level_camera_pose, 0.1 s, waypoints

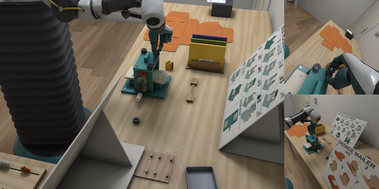R 47 583 1037, -1 100 0, 33 0 94, 16, tips 17 31 124, 24 62 125, 5 62 125, -10 42 56, -22 42 51. Base. Camera 720, -1 61 79, 100 1 0
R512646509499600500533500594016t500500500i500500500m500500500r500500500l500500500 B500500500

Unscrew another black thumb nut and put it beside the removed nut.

R512646509500600500531500595016t500498500i500502500m500502500r500499501l500500501
